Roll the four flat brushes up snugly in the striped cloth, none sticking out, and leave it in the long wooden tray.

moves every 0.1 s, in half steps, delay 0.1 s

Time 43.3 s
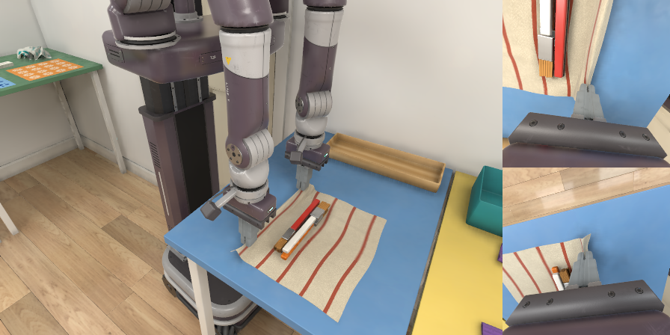C536 R500624353500600500421500561002e491499363 L534624398500600499421500561002e531498410

R535480475 L541482473
R537494474 L542494470
R537506474 L540506471
R527514481 L532516478
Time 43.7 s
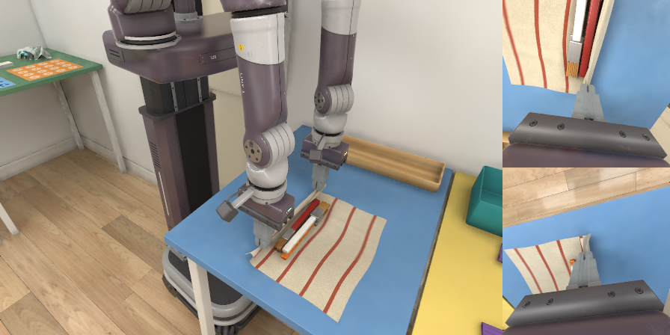C536 R508620347500600500421500561002e493497363 L543620392500600500421500561002e536496411

R517518489499500498518 L521520487499500498518
R507512495 L509512494
R502502499
L499500503
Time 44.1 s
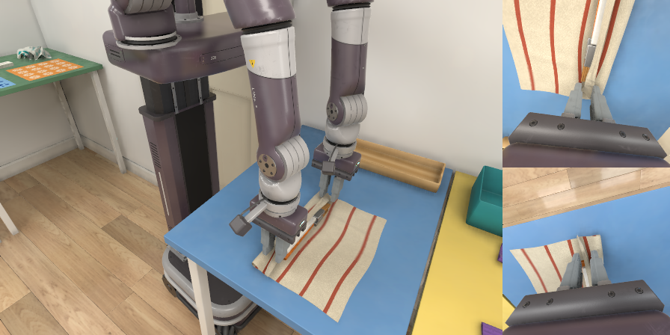C536 R512624344500600500421500561020e495501362 L548624388500600500421500561020e539501411

R504498500 L497496503
R524500484 L488478498
R545500467e527514482 L476460495e492484501
R558498457 L450468488e462474496
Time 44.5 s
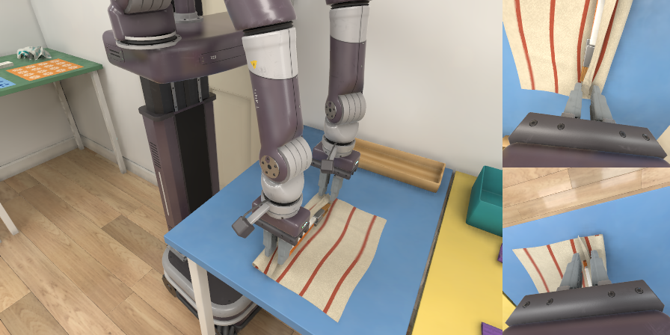C536 R514624342500600500421500561020e495502362 L547622388501600500421501561020e538499411

R562496455 L426488483500500500496e449490482
R563492453 L418500479
R563492453498500501504 L419508477500500500496
R560492456 L440524475
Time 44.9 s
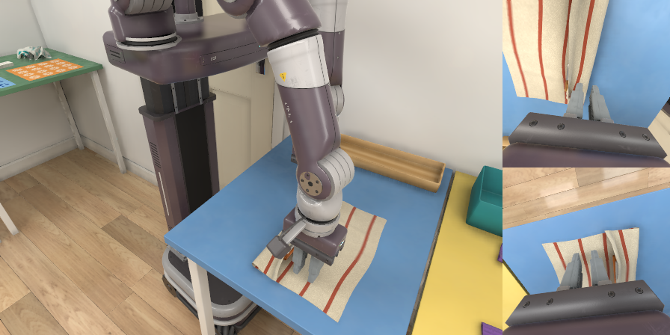C536 R528623332500600500421500561020e500508359 L532618384501600500421501561016e527496408

R555492460 L466536475
R532496478499500498500 L509526470
L546508464
L565500458
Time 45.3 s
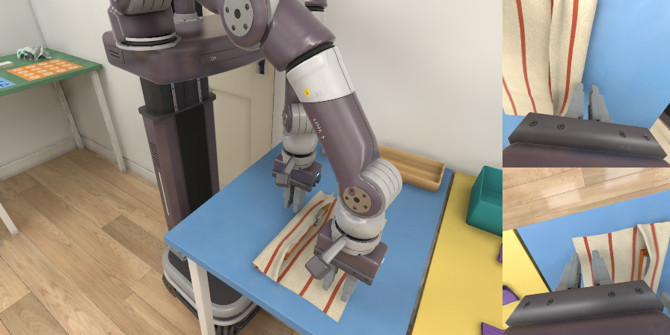C536 R539622323499600500421500561024e503516358 L525624377501600500421501561014e521503406

R499496503 L571498458
L574496465
R499498503 L578496475500500500503
L581496491
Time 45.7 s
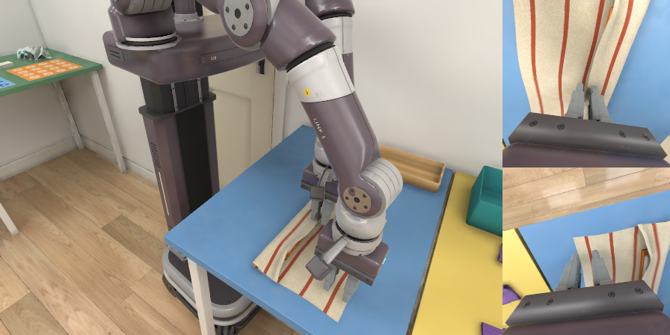C536 R539622323500600500421500561024e503516358 L541624368500600500421500561014e531509406

L584494505497500499504
L586492510
L584492509500500500504
L575494508
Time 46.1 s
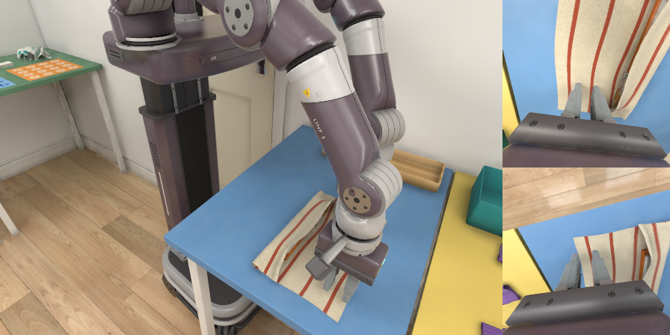C536 R539622323500600500421500561024e503516358 L560623367500600500421500561021e542513409

L566494508
L539494506
L510498504
hold
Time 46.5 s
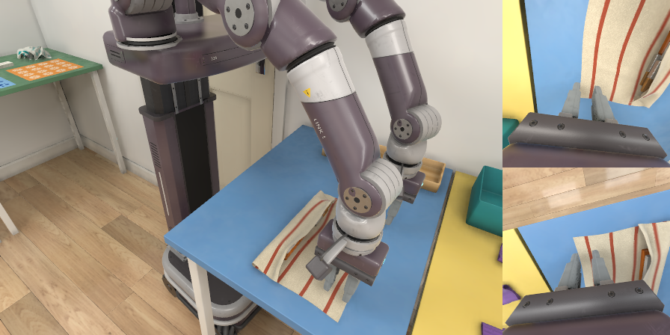C536 R539622323500600500421500561024e503516358 L573622368499600500421499561025e549517413

hold
hold
hold
R503522501 L494520507
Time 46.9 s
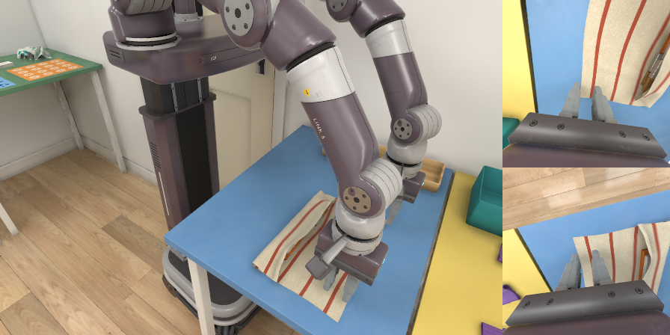C536 R539622323500600500421500561024e503516358 L573622368500600500421500561025e549517413

R502544499 L487542512
R502544499 L490544508
R500530500 L497530503
R499514503 L497514503
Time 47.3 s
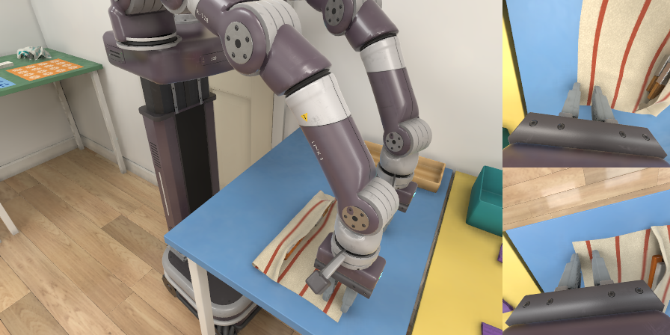C536 R539630323500600500421500561024e502525359 L572630369500600500421500561025e548523413

R496508506
L498506505500500500497
R497508503501500502490 L500506504500500500490
R497508503501500502490 L498506505501500502490
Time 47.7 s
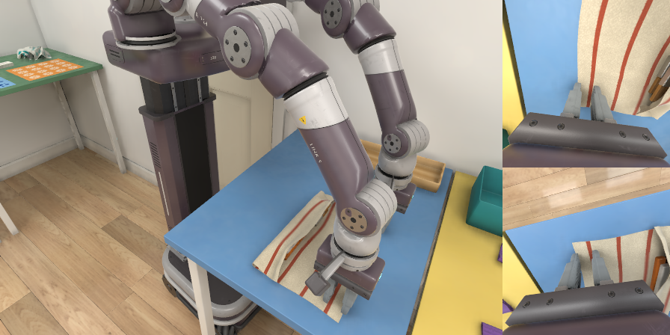C536 R540630323501600499421501561024e502526359 L572630369501600499421501561015e548525413

R496508506501500502491 L498506505501500502493
R496508506501500502493 L498506505502500499494
R495508504501500502495
L498506505501500502500
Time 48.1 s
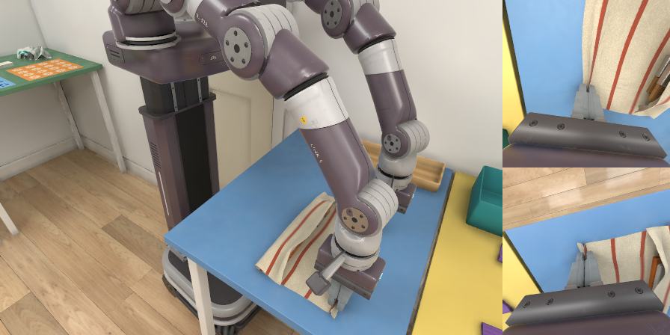C536 R540630323500600499421500561002e502527359 L572630369501600499421501561003e548525413

L497506503501500502495
R497508503500500500500
hold
hold
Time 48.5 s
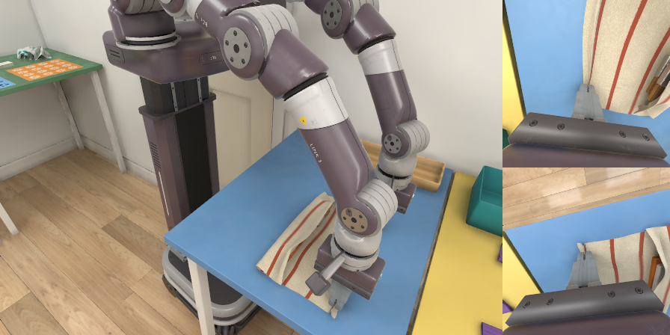C536 R540630323500600500421501561002e502527359 L572630369501600499421501561002e548525413

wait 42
R489488509 L491488510
R479466517 L483470516
R474442521 L475448519
R466432527 L469438525
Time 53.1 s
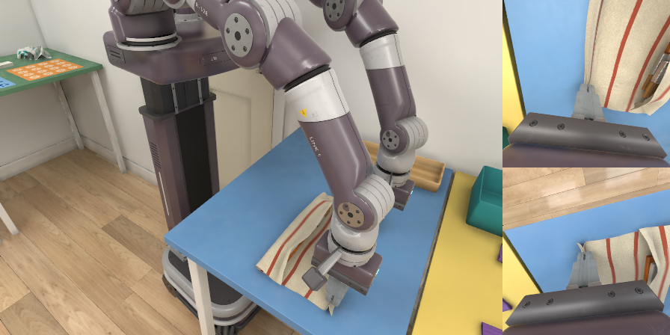C536 R538628324500600500421500561002e502520358 L570628370500600499421501561002e548519413

R461432531 L465438530
R457438533 L463444530
R454448536 L459454532
R449454540 L456458535
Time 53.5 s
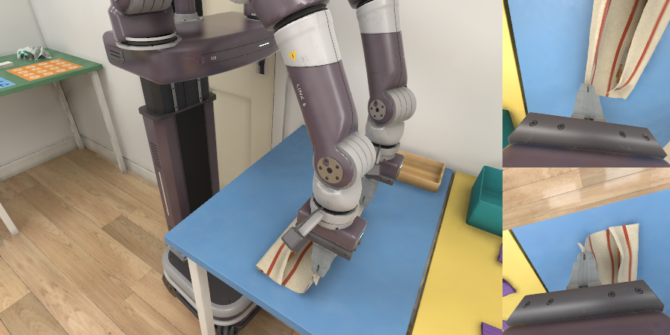C536 R530614330501600499421501561002e500501360 L563615376501600499421501561002e545501413

R446460542 L453464539
R443468545 L447472541
R440484548 L444486542
R439500546 L446500543
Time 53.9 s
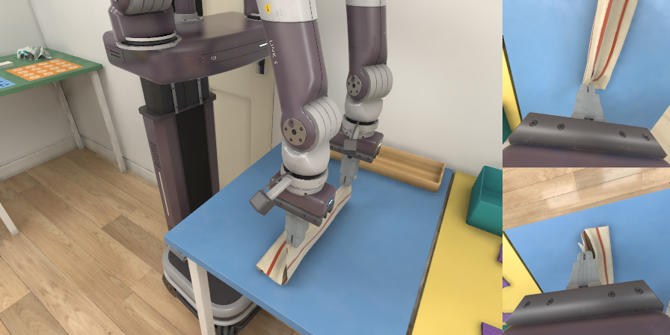C536 R519606339501600499421501561002e495487363 L553608384501600499421501561002e540489414

R441514546 L448514543
R446526543 L451526539
R451540539 L456538535
R456550535 L461548531
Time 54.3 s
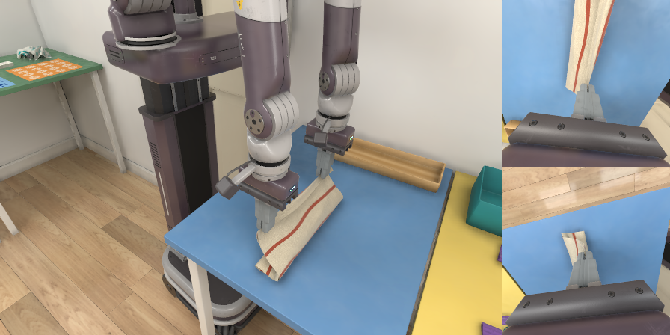C536 R506609349500600499421501561002e492485364 L541611393500600500421501561002e534487414

R466560527 L470554523
R476566521 L478560515
R486556514 L489552509
R495542509500498500516 L493540505500500500516
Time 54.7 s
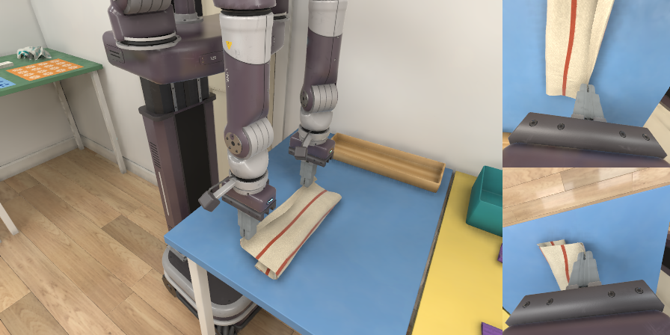C536 R498622354500600500421500561002e492496362 L534623398500600500421500561002e531497411

R500522504 L497520503
R500506504
hold
R497498503 L497498503
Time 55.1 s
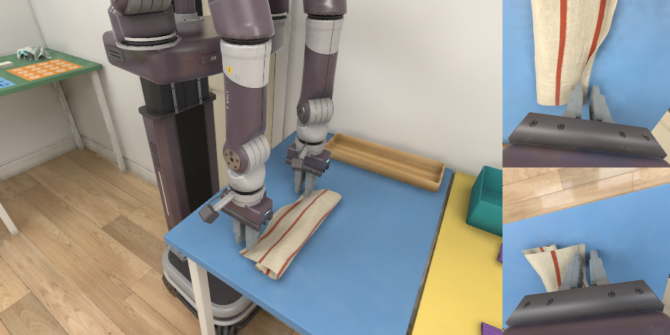C536 R498629355500600500420500560018e492502362 L534628398500600500421500561018e531503410

R483500516e483504516 L484502513e499500498
R467498526e466502529 L469500525e480496489
R464478523 L467480531
R471454514500502500506 L478460526499500498507
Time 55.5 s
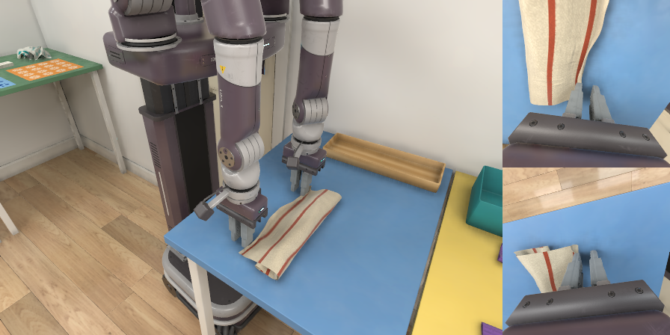C536 R494629358500600500420500560018e488502365 L530629401500600500421500561018e529502409

R490444496 L500448515
R512444478500500500529 L520444501500500500530
R536464462 L542460485501500502500
R549486452501500502529 L558482472501500502529
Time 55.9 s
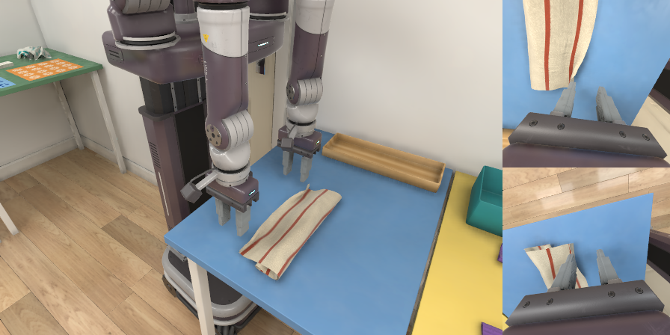C536 R492618357500600499421501561052e485491366 L529618404501600499421501561052e528492411

R554496448 L563496468
R555498450500500500507 L562498466499500498507
R551498456 L555498471499500498500
R541498464 L547498477
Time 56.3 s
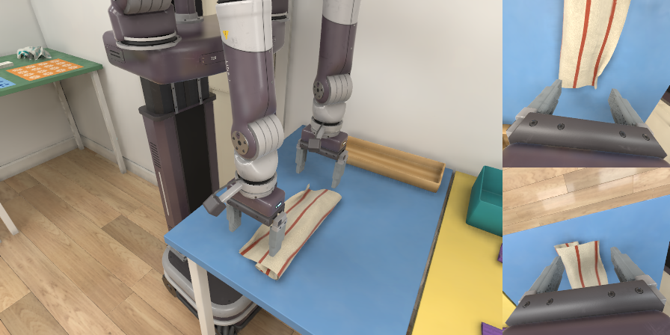C536 R503616346499600500421499561088e489493363 L543616396500600500421500561088e537491412

R523498478 L529498486
R506498493
hold
hold
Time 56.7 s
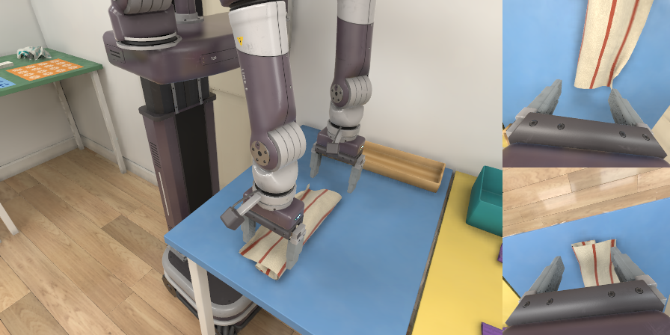C536 R509616340499600500421499561088e491495361 L549616392500600500421500561088e541493413

hold
hold
R504530509500498500500 L490532497500498500500
R506560515 L483562494
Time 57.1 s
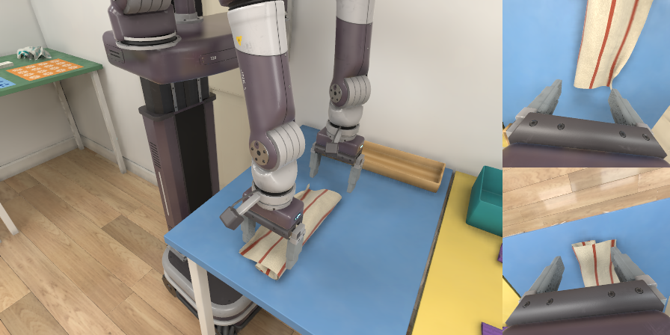C536 R509616340500600500421500561088e491495361 L549616393500600500421501561088e541493413

R503564512 L488564496
R500552506 L496552500
R500530504 L499530503
hold
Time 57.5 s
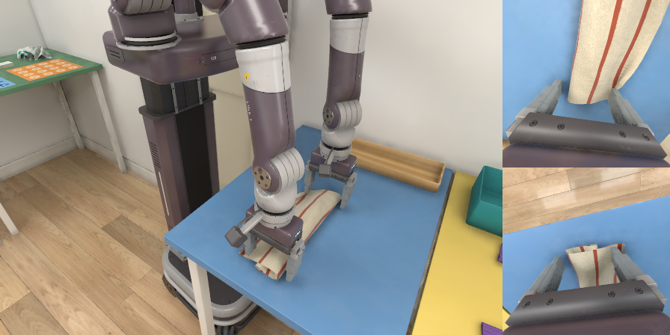C536 R510629342500600500420499560088e493506360 L547629391500600500420500560088e540505410

hold
R499496503499500498460 L499498503500500500460
R499498503499500498460 L501498502500500500460
R499498503498500501460 L501498502500500500460
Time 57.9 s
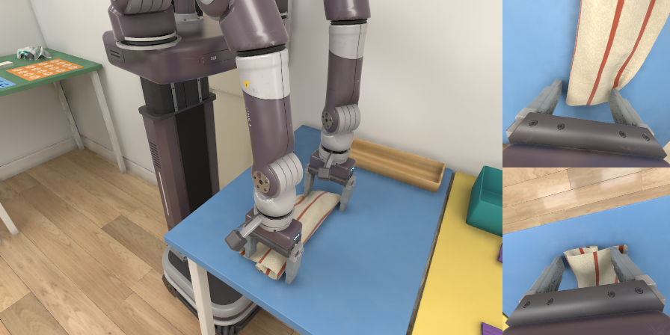C536 R510630342500600500420500560073e493507360 L547630392500600500420500560079e540506410

R499498503498500501490 L499498503500500500490
R501498502500500500490 L499498503500500500490
R501498502500500500490 L501498502500500500490
R498498501500500500490 L501498502500500500490
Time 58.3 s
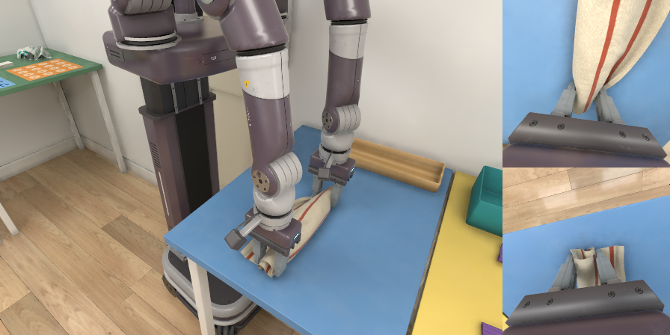C536 R510630342500600500420500560036e493507361 L547630392500600500420500560034e540506410

R498498501500500500490 L499498503498500501490
R501498502500500500490 L499498503498500501490
R501498502500500500492 L499498503500500500491
R499498503500500500491 L500500500500500500493
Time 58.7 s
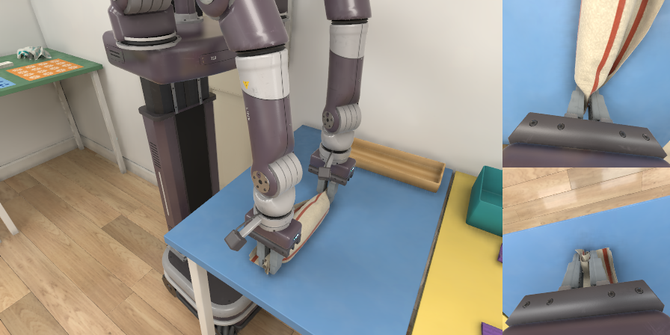C536 R510630342500600500420500560017e493508360 L547630392500600500420500560015e540506410

R499498503500500500495 L500500500
L499498503500500500497
hold
hold
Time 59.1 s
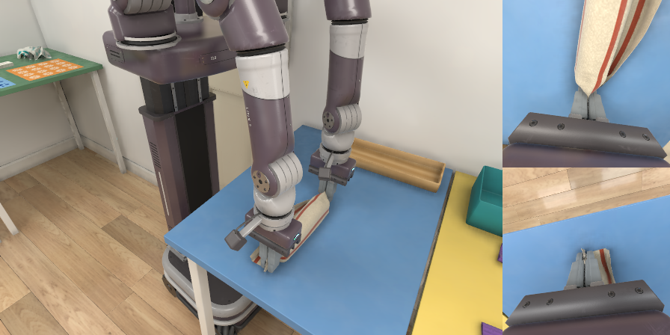C536 R510630342500600500420500560006e493508360 L547630391500600500420500560007e540506410

hold
R501482502 L501484502
R499466503 L501466502
R499450509500504500500 L510450503500504500500
R502444521500512500500 L523446504500512500500
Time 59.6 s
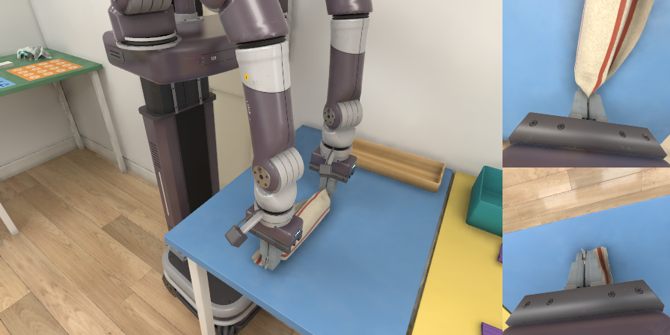C536 R510627342500600500420500560006e493504361 L547627391500600500420500560007e540503411

R511456549500530500500 L558456504500530500500
R522472580498548501500 L593472505500548500500
R530486600499558503500 L609488503500558500500
R537496606501560502500 L608496499500560500500
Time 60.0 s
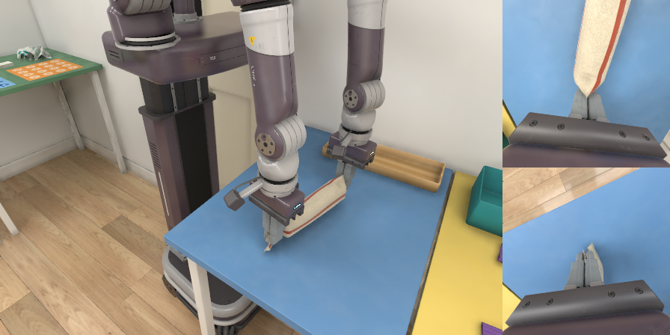C536 R512618352500600499435501576006e496494368 L559618392500600500435500576007e547496415

R544500609502560499500 L602498497501560497500
R550500612502558499500 L594498496500558496500
R556498611500556500500 L587498495501556491500
R563500613500554500500 L579498498500554489500
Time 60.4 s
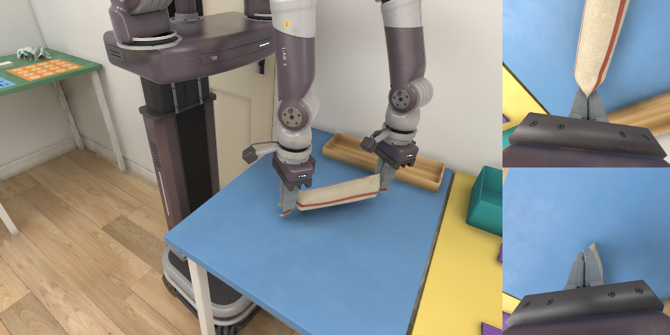C536 R523617376500600499475501597006e505493384 L582617391501600500475500597007e559501421

R564500614502552499500 L570498502501552491500
R566500615501550497500 L561498507499550492500
R564500610501546497500 L549498515497544493500
R561500603502540499500 L542498518498538496500
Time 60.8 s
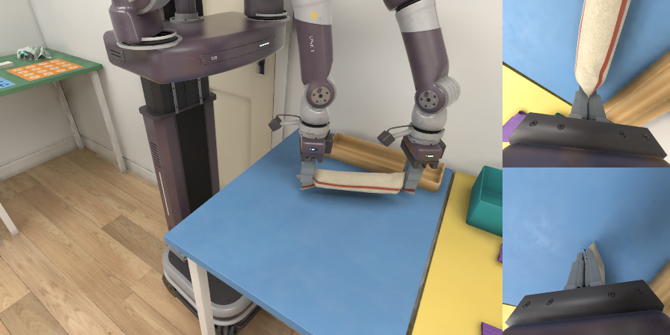C536 R537617400500600499514501599006e513495404 L598617391507600499515500599007e564506424

R551500583502532499500 L531498518499530498500
R540500561502522499500 L523498514499522498500
R522498534502512499500 L511496506501512497500
R507498512
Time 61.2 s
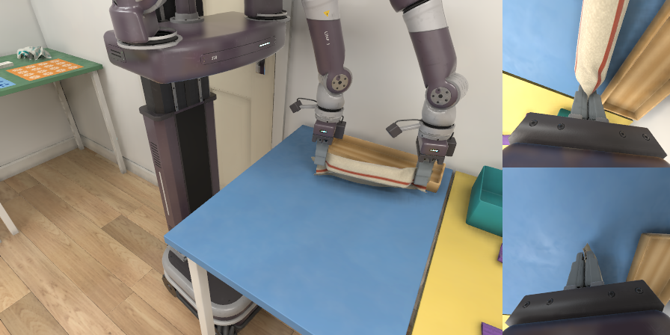C536 R549618419499600499538501593006e516499417 L606617395508600496538501593007e569508428

hold
R497500499501500497500 L496498502500500500500
hold
R498498501 L498498501
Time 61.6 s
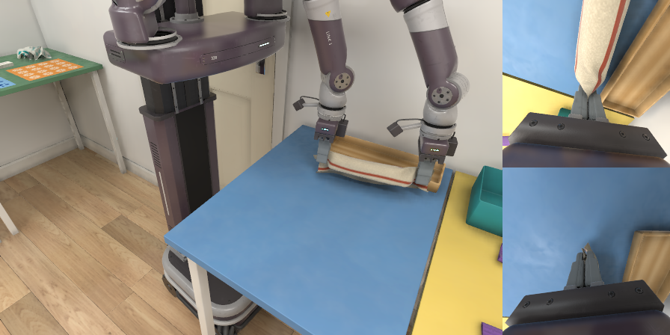C536 R550618420500600500539500592006e516499418 L607617395508600497540500592007e569508428

hold
hold
R495498498 L495496498
hold
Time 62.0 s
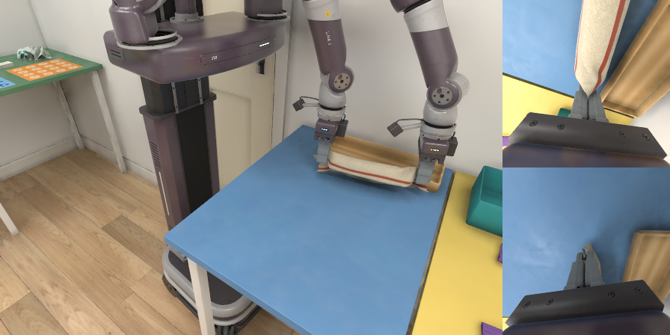C536 R550618420500600500539500592006e516499418 L607617395508600496539500592007e569508428

hold
hold
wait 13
R509498518500506500500 L504498509500506500500
R522498538500510500500 L512498519500510500500
